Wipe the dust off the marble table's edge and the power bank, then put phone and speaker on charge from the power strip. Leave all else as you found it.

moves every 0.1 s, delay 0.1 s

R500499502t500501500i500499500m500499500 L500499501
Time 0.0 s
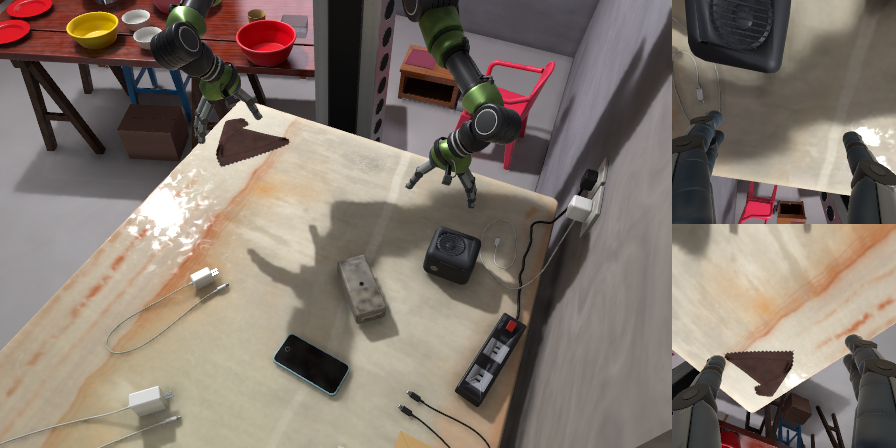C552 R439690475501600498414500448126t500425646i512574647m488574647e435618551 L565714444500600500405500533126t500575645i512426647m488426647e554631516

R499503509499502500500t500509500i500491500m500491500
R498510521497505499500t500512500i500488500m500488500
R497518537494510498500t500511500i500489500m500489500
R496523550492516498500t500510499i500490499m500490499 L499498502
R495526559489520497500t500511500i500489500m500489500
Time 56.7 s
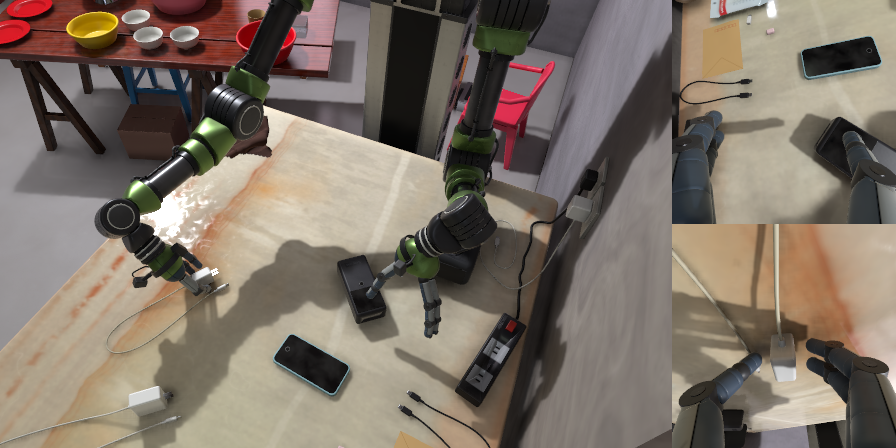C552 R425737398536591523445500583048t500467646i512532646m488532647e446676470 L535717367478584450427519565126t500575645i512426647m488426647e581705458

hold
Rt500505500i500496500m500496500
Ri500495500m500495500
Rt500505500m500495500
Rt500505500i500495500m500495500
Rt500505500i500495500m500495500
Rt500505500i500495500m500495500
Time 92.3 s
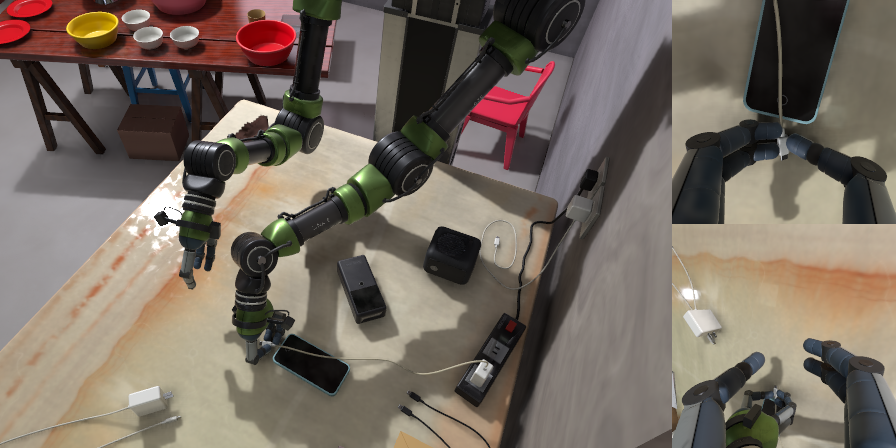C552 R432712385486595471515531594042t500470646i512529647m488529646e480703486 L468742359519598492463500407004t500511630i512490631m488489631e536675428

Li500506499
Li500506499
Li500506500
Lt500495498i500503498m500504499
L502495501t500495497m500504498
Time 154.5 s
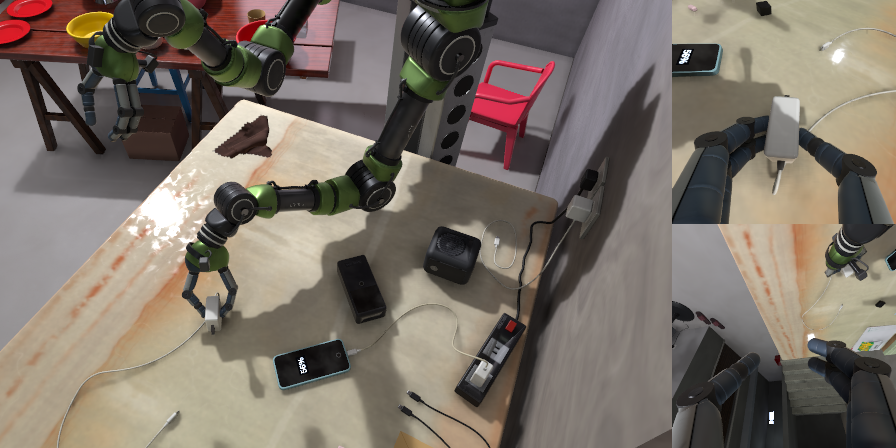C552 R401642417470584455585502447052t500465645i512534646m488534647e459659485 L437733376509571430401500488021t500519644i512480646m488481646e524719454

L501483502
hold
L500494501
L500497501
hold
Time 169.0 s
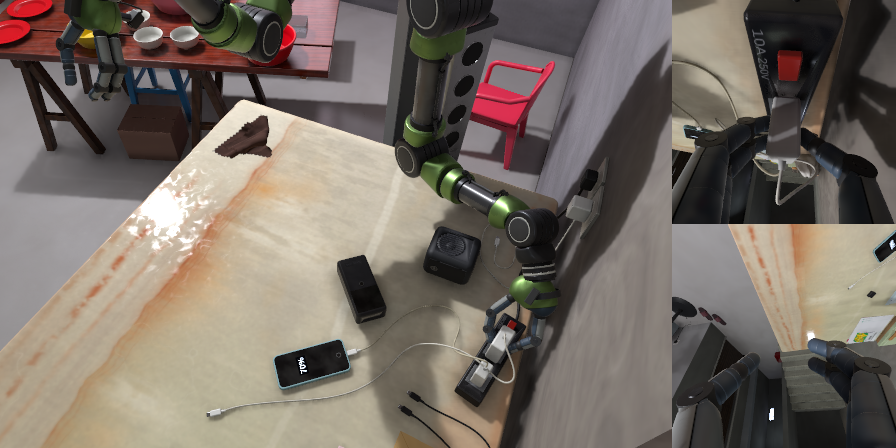C552 R400621417470584455585502447052t500465645i512534646m488534647e459637486 L586727355456574450575501434023t500521644i512480646m488481646e555704468

Lt500502500i500497500m500497500
Lt500503500i500496500m500496500
Lt500511500i500490500m500489500
Lt500510501
Lt500507501
hold
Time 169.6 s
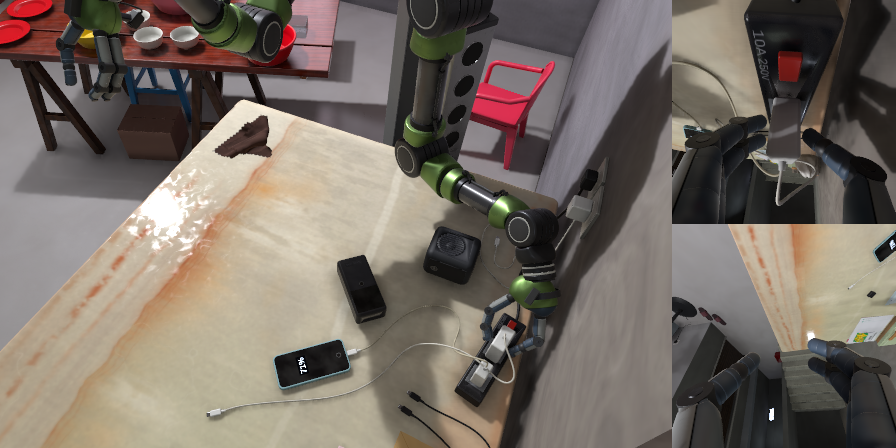C552 R401621417470584455585502447052t500465645i512534646m488534647e459637486 L586727355456575450575501434038t500529645i512473646m488473646e555704468

L501497502
L505491507
L509482512
L509472516
L505465519
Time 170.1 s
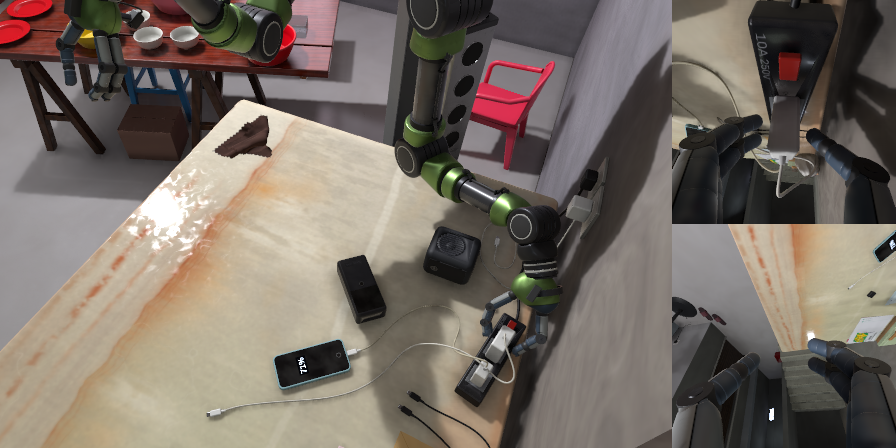C552 R400621417470584455585502447052t500465645i512534646m488534647e459637486 L587725357456574450575501434048t500533646i512469646m488468646e555704468

L497456520
L490452520
L488455518
L489463515
L493476510
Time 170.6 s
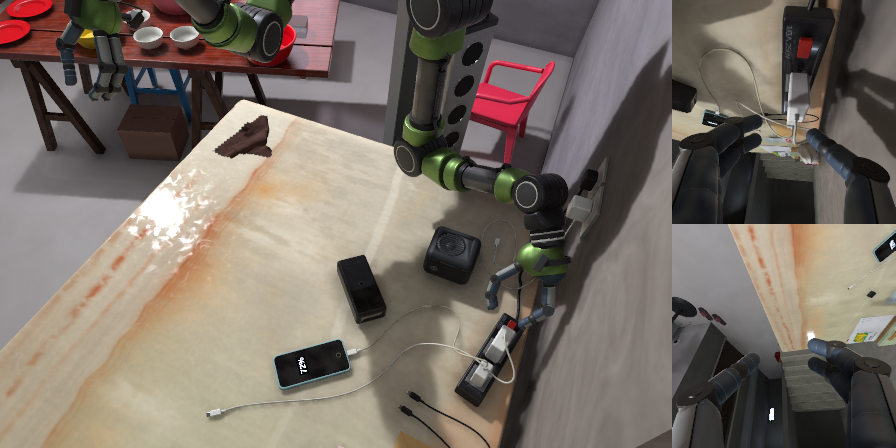C552 R400621417470584455585502447052t500465645i512534646m488534647e459637486 L586709364456574450576500434048t500533646i512469646m488468646e554704469

L496486506
hold
hold
hold
hold
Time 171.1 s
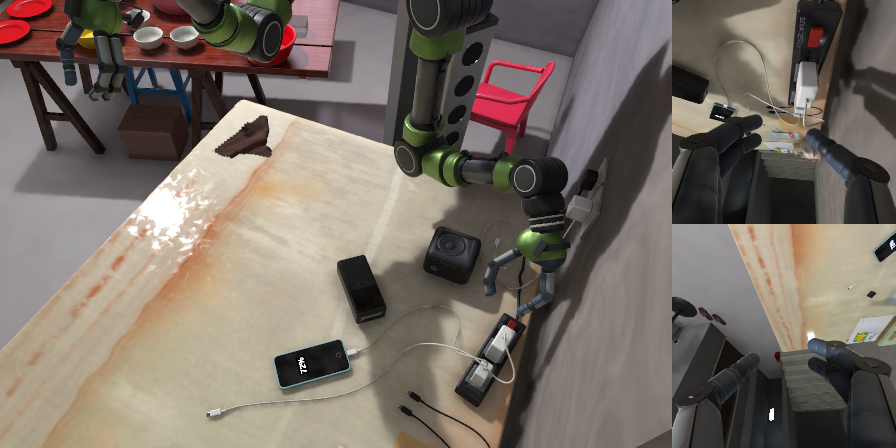C552 R401621417470584455585502447052t500465645i512534646m488534647e459637486 L584703366456575450575501434048t500533646i512469646m488468646e554704468

Lt500502501i500497501m500498501
Lt500512503i500487503m500488503
Lt500525503i500477503m500477503
Lt500532500i500466500m500465500
Lt500529497i500469497m500469497
Lt500520497
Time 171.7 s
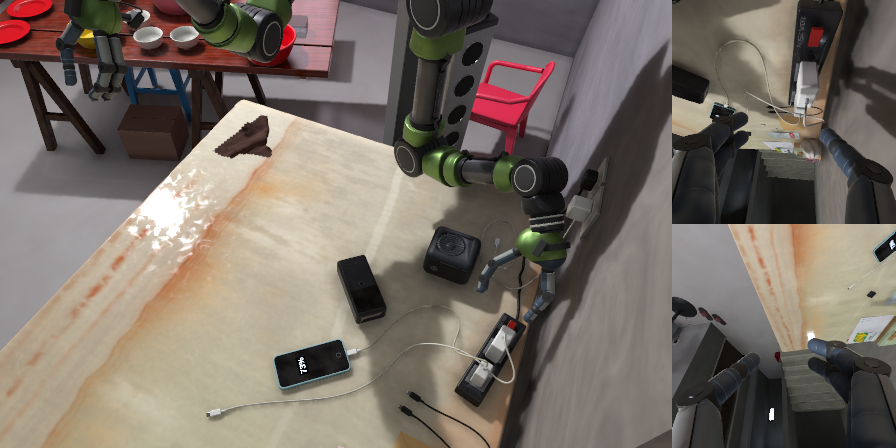C552 R401621417470584455585502447052t500465645i512534646m488534647e459637486 L584703366456574450575501434092t500556649i512447650m488447650e554704468

Lt500510498m500491498
hold
Li500499500
L496495494t500492500i500509500m500509500
L489489481500501498500t500488500i500513500m500512500
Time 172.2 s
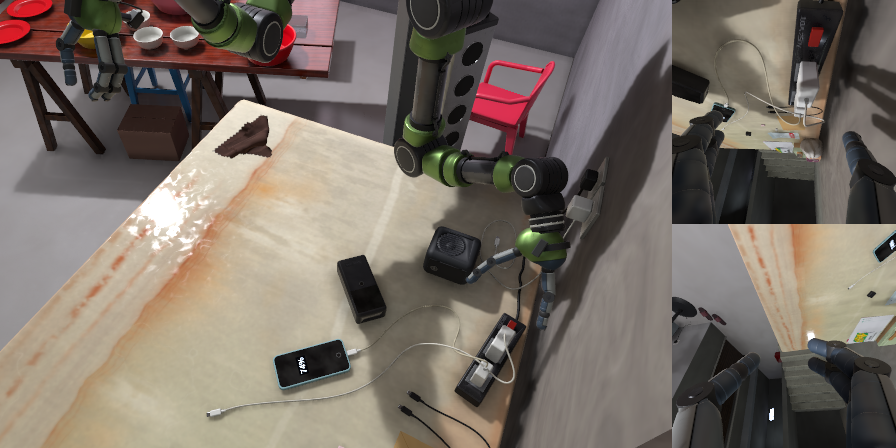C552 R401621417470584455585502447052t500465645i512534646m488534647e459637486 L584703366456574450575501434126t500575646i512426646m488426647e554704468

L479480467499501496500i500512500m500511500
L472474454499501494500t500490499i500511499m500510499
L466469447499501493500t500490500i500512500m500511500
L464466443498501491500t500489500i500512500m500511500
L462465442498501490500t500489500i500513498m500512500
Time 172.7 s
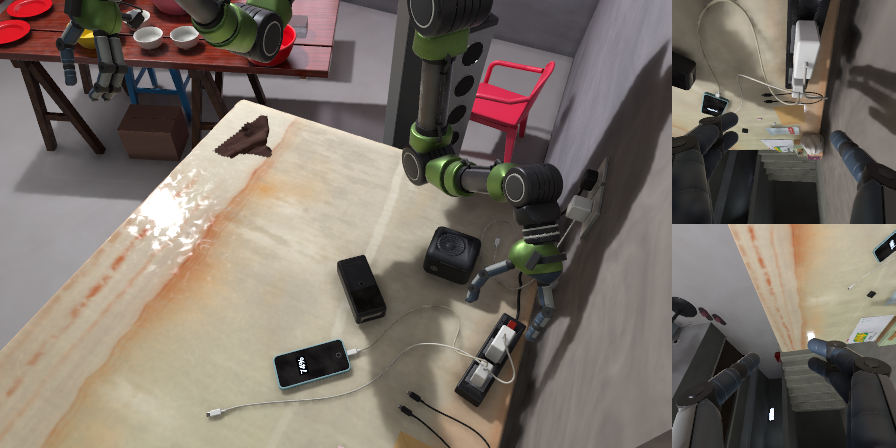C552 R401621417470584455585502447052t500465645i512534646m488534647e459637486 L576696353459577450574496433097t500559646i512445646m488443647e558703458

L462465442498502489500t500489499i500512494m500511497
L462464442498502489500t500489494i500513488m500511492
L462464442498502489500t500488489i500513486m500513486
L462464442498502488500t500487485i500511490m500512487
L462465442498502488500t500488489i500510495m500511491
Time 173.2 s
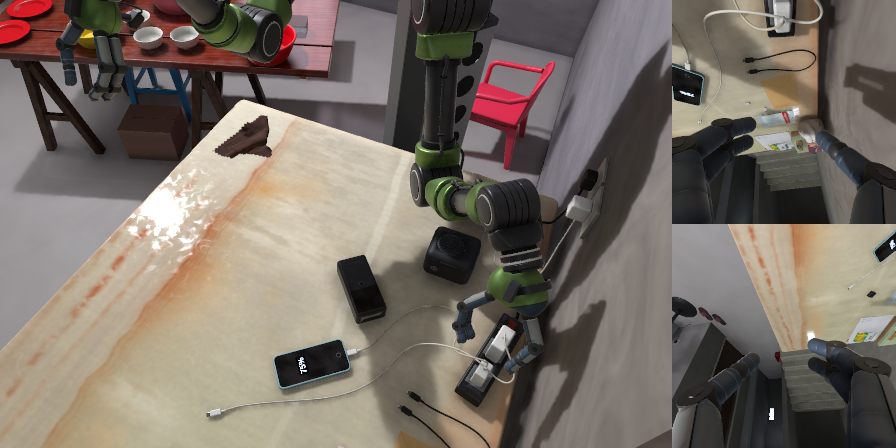C552 R400621417470584455585502447052t500465645i512534646m488534647e459637486 L561683330470581450571484432060t500541641i512466636m488463639e558697435

L462465442497502488500t500489494i500509499m500510497
L462465442497501488500t500490498i500505500m500506499
L462465442497501489500t500494499i500505500m500505500
L462464442498501489500t500494500m500505500
L462464443498501490500t500496498i500504499m500504499
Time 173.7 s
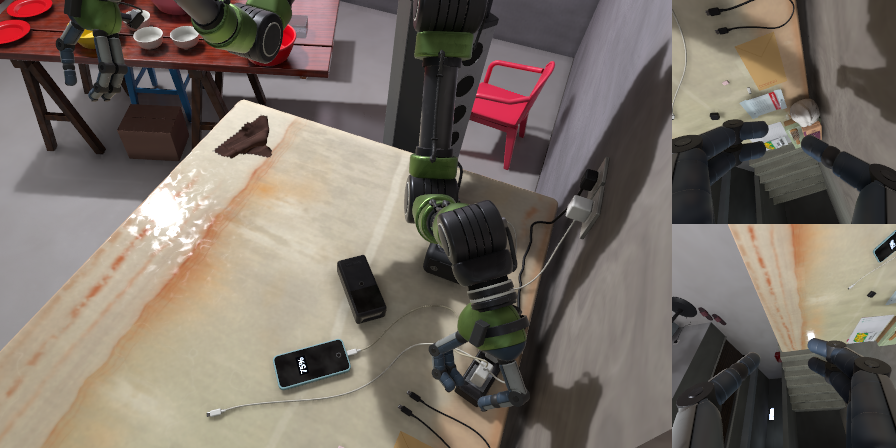C552 R400621417470584455585502447052t500465645i512534646m488534647e459637486 L548672308481583448567473431032t500525630i512477631m488475631e550685413

L462465443498501491500t500498500i500502500m500503500
L465468448498501492500t500495498i500504499m500504499
L471472456498501494500t500500501i500500501m500501500
L480479468i500499500
L489487482499501498500t500502501
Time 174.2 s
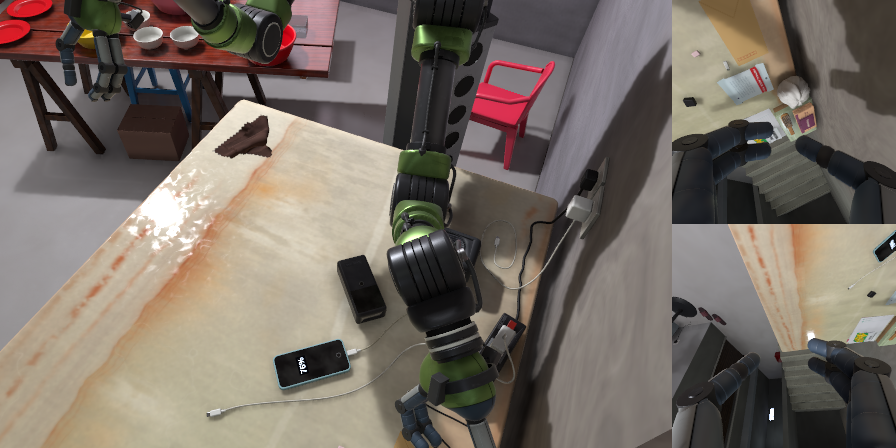C552 R400621417470584455585502447052t500465645i512534646m488534647e459637486 L533659285491584447562463430021t500520629i512481630m488481630e540667396

hold
hold
hold
hold
hold
R500503502e500501500 L500502502e499502500
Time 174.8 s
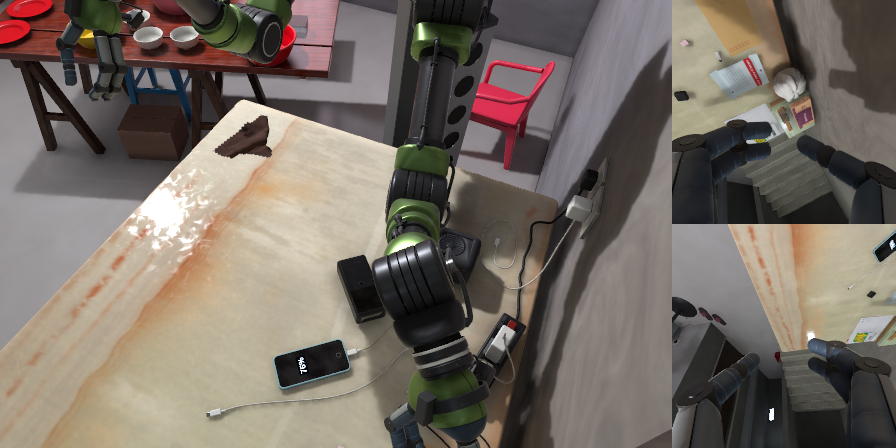C552 R401621417470584455585502447052t500465645i512534646m488534647e459638486 L529655279492584447560461430024t500521630i512480630m488481630e538662392

R501509502e500508500 L500508502e499508500
R501517502e500516500 L500516502e499516500
R501525502e500523500 L500525502e499523500
R500530502e500528501 L501530501e500528501
R500531502e500529501 L501531501e500529501
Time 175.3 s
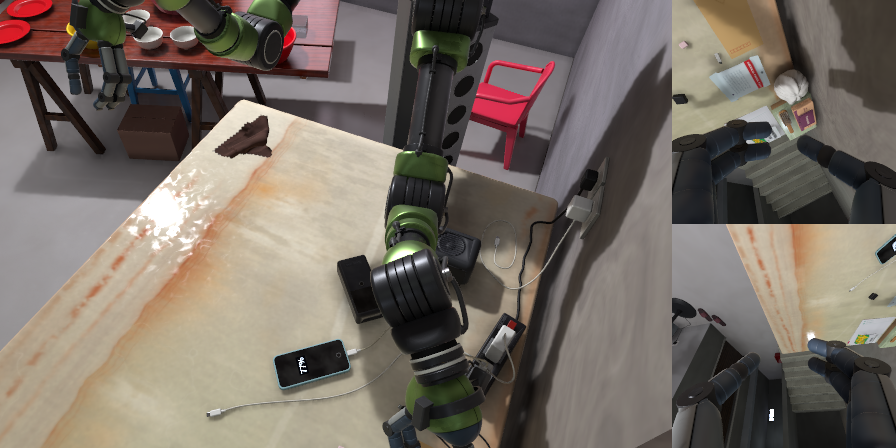C552 R401627417470584455585502447052t500465645i512534646m488534647e459642486 L529661279492584447560461430024t500521630i512480630m488481630e538666393

R500528502e500527500 L501528501e500528500
R501528502e500527500 L501528502e499528500
R501526502e500526499 L500525502e499527499
R501528502e500527499 L500527502e499528499
R501528502e500527499 L500527502e499528499
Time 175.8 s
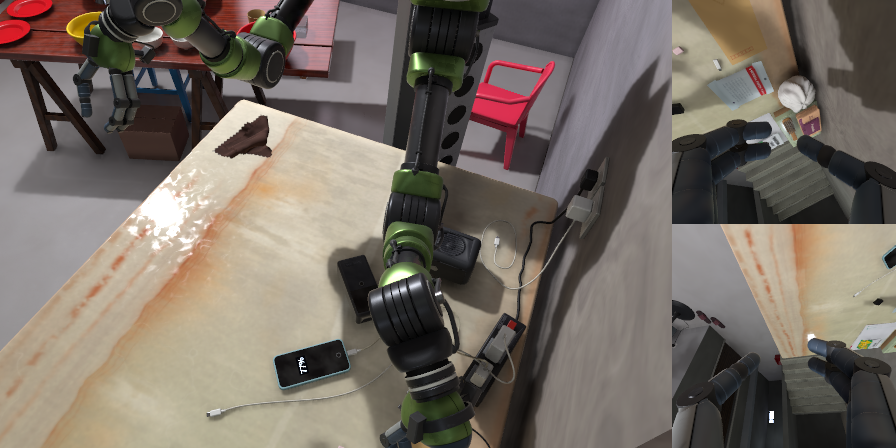C552 R401639417470584455585502447052t500465645i512534646m488534647e459654486 L529673279492584446560461430024t500521630i512480630m488481630e538678393

R500529502e500528500 L500528502e499528500
R500527502e500526500 L501526502e499527499
R500527502e500526500 L501526501e499527499
R501527502e500526499 L501526501e499527499
R501526501e500525499 L500525501e499527499
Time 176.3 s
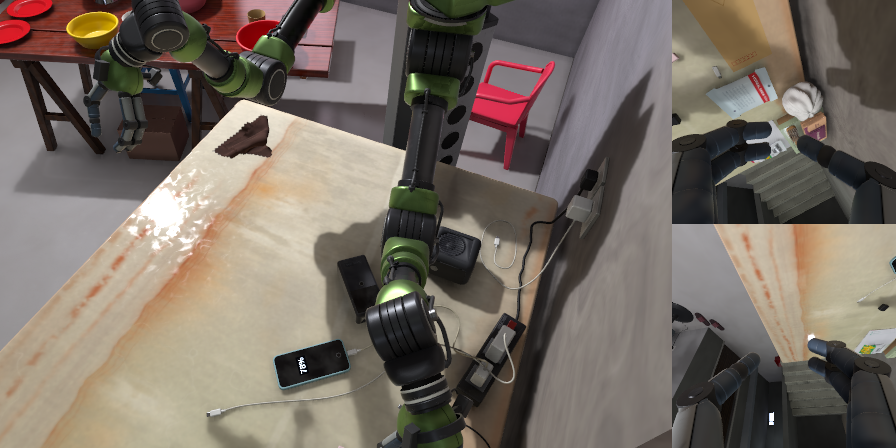C552 R400650417470584455585502447052t500465645i512534646m488534647e459665486 L529684279492584447560461430024t500521630i512480630m488481630e538689393

R501521501e499522498 L500521502e499525497
R501514501 L500514502e499518498
hold
hold
hold
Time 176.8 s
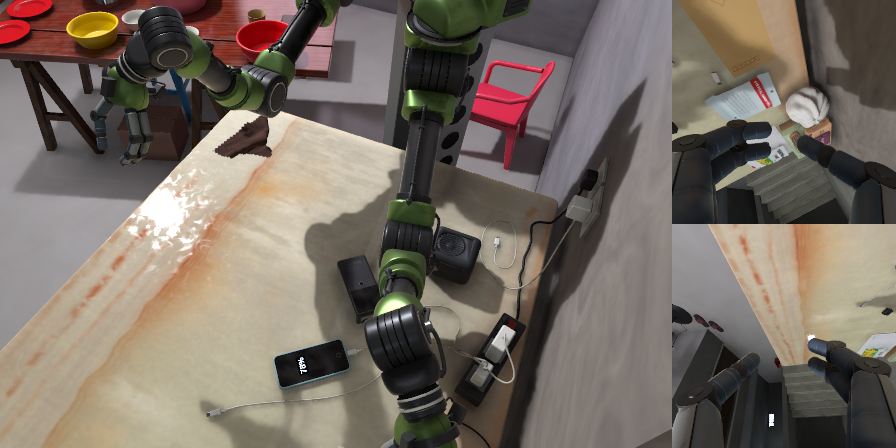C552 R401657417470584455585502447052t500465645i512534646m488534647e459673486 L529691279492584447560461430024t500521630i512480630m488481630e538698392

hold
R500500502
hold
hold
L488504508501501500500
L475510515503502499500
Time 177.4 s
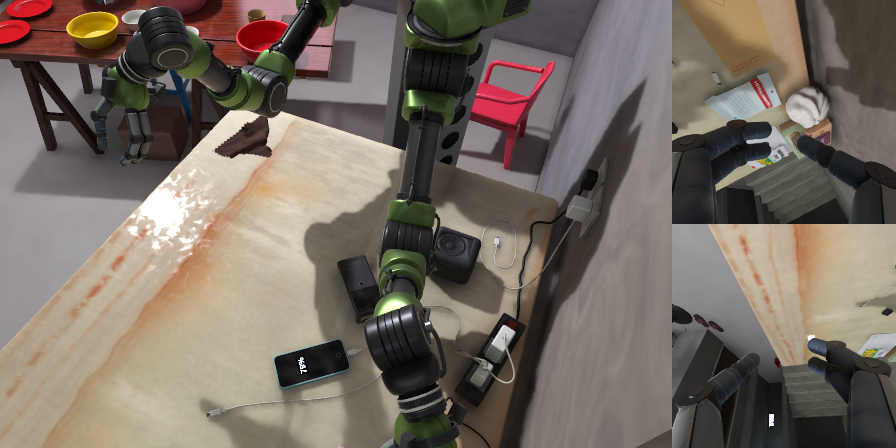C552 R401657417470584455585502447052t500465645i512534646m488534647e459674486 L529691279492584447560461430024t500521630i512480630m488481630e538698392

L459516524505504498500
L450519529507506497500
L444521532508507497500
L442521533509507496500
L441520534510508496500
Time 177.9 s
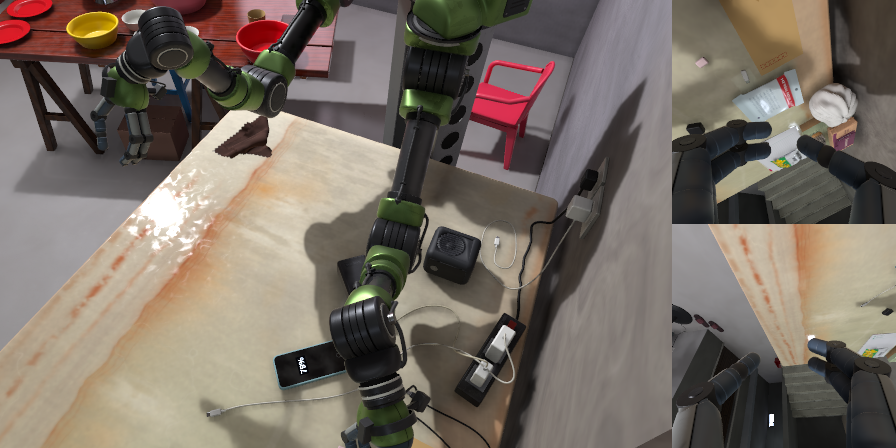C552 R400657417470584455585502447052t500465645i512534646m488534647e459674486 L514698287492588453555464424024t500521630i512480630m488480630e531701397

L440519534511509496500
L439519534511509496500
L439519534512509496500
L440520534512509496500
L440520534512510496500
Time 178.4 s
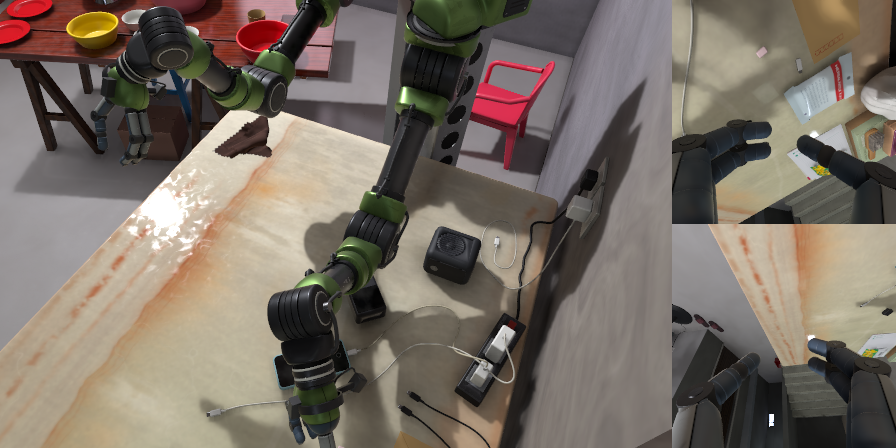C552 R401657417470584455585502447052t500465645i512534646m488534647e459674486 L491706301493594466544473414024t500521630i512480630m488480630e520702402

L440521534512510496500
L440523534513510496500
L441525533513510496500
L443527532513511496500
L446532530513511496500
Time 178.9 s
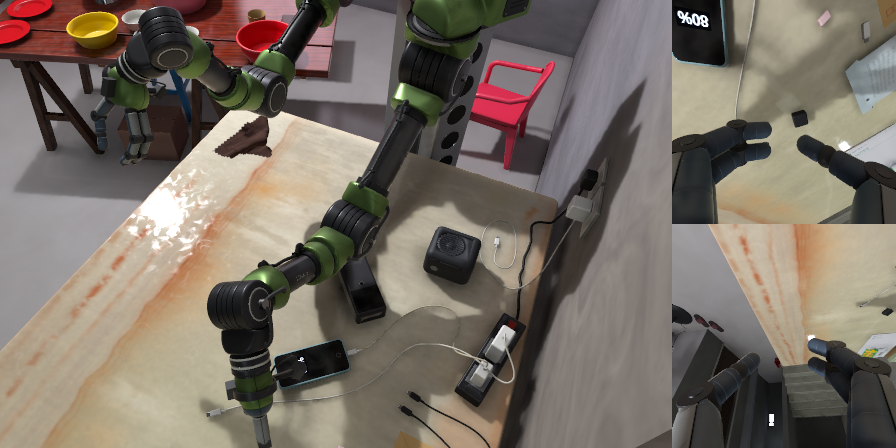C552 R401657417470584455585502447052t500465645i512534646m488534647e459674486 L469714313495598482532484406024t500521630i512480630m488480630e509698405

L450536528512510496500
L461537523509508497500
L474534516506505498500
L487524510
hold
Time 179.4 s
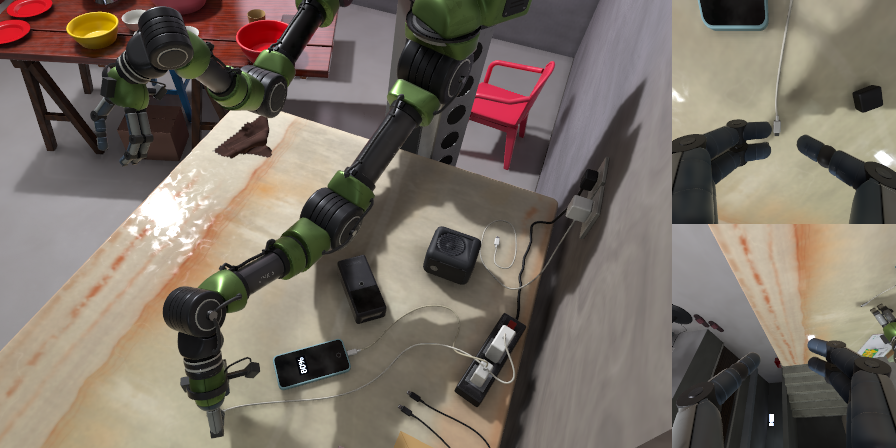C552 R400657417470584455585502447052t500465645i512534646m488534647e459674486 L450728324500600498519498402024t500521630i512480630m488480630e501692407

L498504503
hold
hold
hold
L500508502
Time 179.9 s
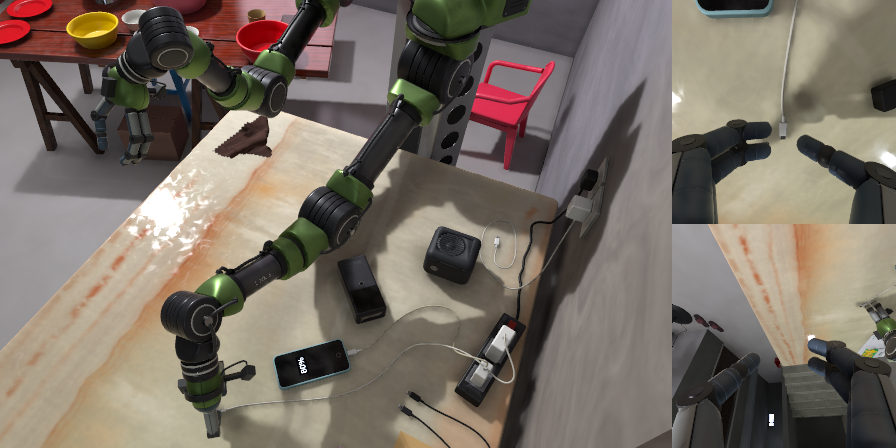C552 R401657417470584455585502447052t500465645i512534646m488534647e459674486 L447733325500600500517500401024t500521630i512480630m488480630e500692407

L499517502
L499522503
L499522503499501500500
L500518503
L501515502
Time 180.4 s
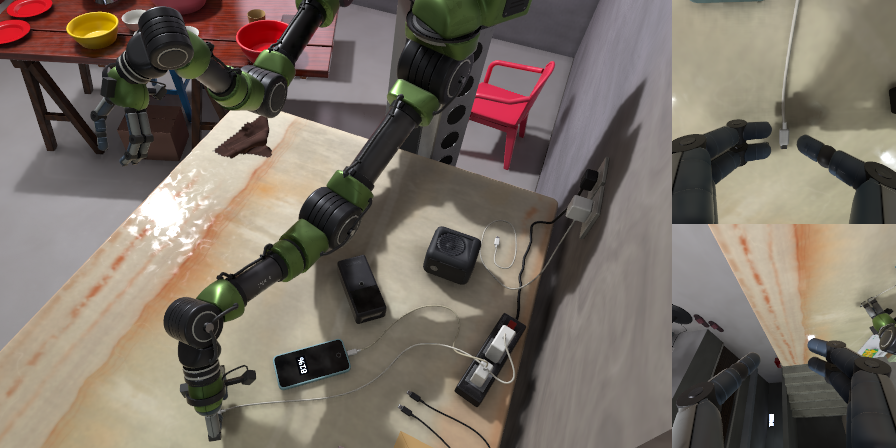C552 R401657417470584455585502447052t500465645i512534646m488534647e459674486 L447740325500600500517500401024t500521630i512480630m488480630e500694408

L501509501
L501505501500500500500
hold
hold
hold
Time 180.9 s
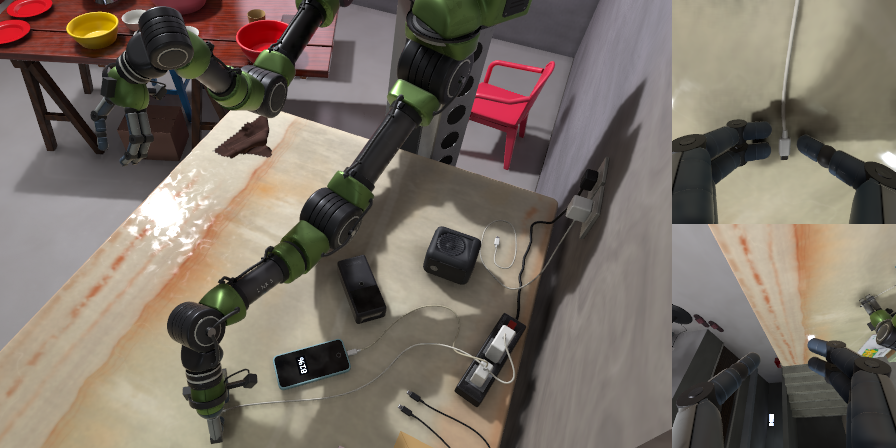C552 R401657417470584455585502447052t500465645i512534646m488534647e459674486 L447743325500600500516500401024t500521630i512480630m488480630e501695409

Lt500496500i500504500m500504500
Lt500495500i500505500m500505500
Lt500495500i500505500m500505500
Lt500495500i500505500m500505500
Lt500495500i500505500m500505500
Lt500495500i500505500m500505500
Lt500495500i500505500m500505500
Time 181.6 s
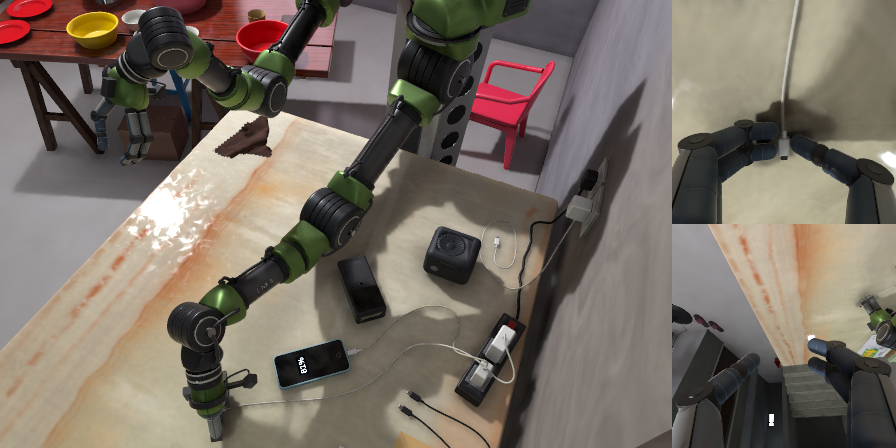C552 R401657417470584455585502447052t500465645i512534646m488534647e459674486 L447743325500600500517500401010t500514630i512487631m488487631e501695409

Lt500500499i500505500m500499500
Lt500501500i500505500m500499500
Li500506499
Li500506499
Li500506499m500501499
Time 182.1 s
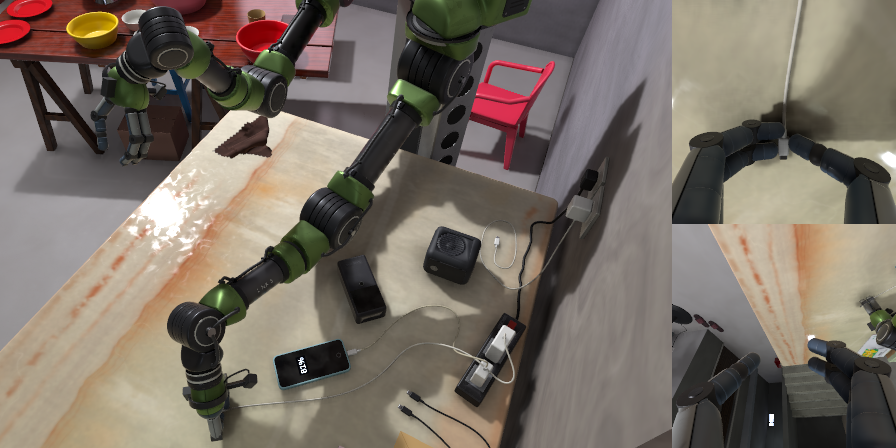C552 R401657417470584455585502447052t500465645i512534646m488534647e459674486 L447743325500600500517500401006t500513630i512492631m488487631e501695409

Li500506499
Lt500497498i500502498m500503498
L501497502t500495497i500503497m500504498
L501491502
L501484502
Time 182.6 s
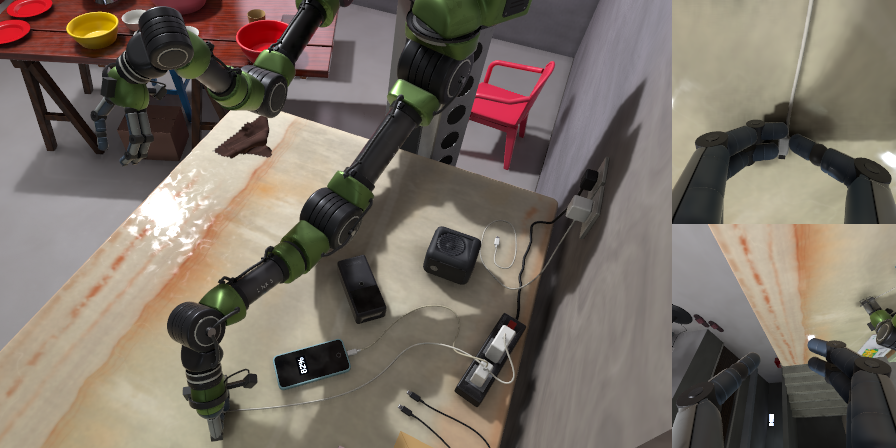C552 R401657417470584455585502447052t500465645i512534646m488534647e459674486 L447743325500600500517500401005t500513630i512495632m488488631e501695409

L500478501
L500475501t500497499
L500474501t500497499
L501476502t500497499i500504497m500504498
L501483502t500497499i500505497
